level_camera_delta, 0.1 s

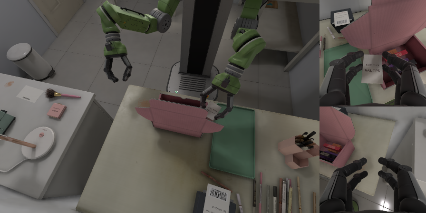R -216 537 419, 7 66 -75, -100 0 -9, 26, tips 18 -21 147, 18 21 146, -18 21 146, -18 -21 146. L 152 555 256, -42 69 -59, -80 3 60, 43, tips 18 30 147, 18 -29 147, -18 -31 147, -18 31 147. Base. Camera 691, -7 89 45, 100 8 0

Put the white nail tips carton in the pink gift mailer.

R500500500500500500501t500500499i500500500m500500500r500500500 L458500516501481501501t500500500i500500500m500507498r500493498 B500500500
